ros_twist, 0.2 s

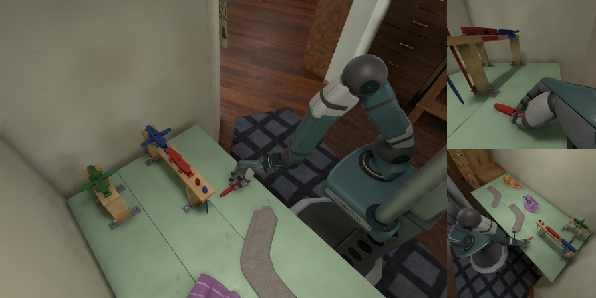R 343 428 13, -10 73 -68, 99 14 0, 4, tips 16 33 125, 16 60 126, 7 44 72. Base. Camera -32 755 854, 50 -37 -78, -59 -81 0

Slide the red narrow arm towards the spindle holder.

twist: {linear: {x: 0.102, y: -0.065, z: 0.000}, angular: {x: -0.04, y: -0.01, z: -0.22}}
gripper: {position: 0.000}
thumb: {thumb_x: 0.000, thumb_y: 0.000, thumb_z: 0.000}
index: {index_x: 0.000, index_y: 0.000, index_z: 0.000}
middle: {middle_x: 0.000, middle_y: 0.000, middle_z: 0.000}
cmd_vel: {linear: {x: 0.000, y: 0.000}, angular: {z: 0.00}}
